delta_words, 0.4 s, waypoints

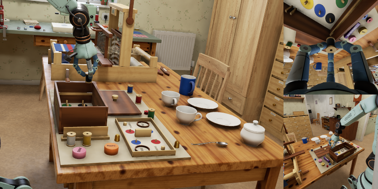R -176 368 1305, 16 94 30, -40 -21 89, 24, tips 0 -20 146, 18 10 146, -16 10 145. Base. Camera 524, 4 31 95, 99 -12 0

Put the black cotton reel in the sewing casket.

R left 17 down 61 near 15 tipnear 1 close 15t500513494i484489491m513492493 B500500500
